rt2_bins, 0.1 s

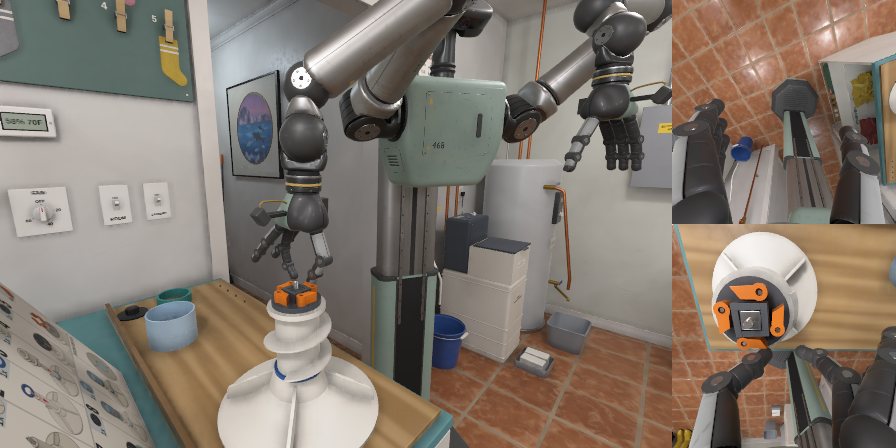R 331 -449 227, -5 -4 -100, -83 -56 6, 26, tips 0 -23 145, 23 102 129, 0 21 146, -23 100 132. L 382 153 412, 0 0 -100, 0 -100 0, 126, tips 0 76 145, 23 -74 147, 0 -74 147, -23 -74 147. Base. Camera 856 -541 425, -94 28 -20, 28 96 -1

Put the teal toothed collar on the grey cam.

0 127 131 133 128 128 128 201 128 128 128 128 128 128 128 128 128 128 128 128 128 128 128 128 128 128 0 128 128 128 128 128 128 128 128 128 128 128 128 128 128 128
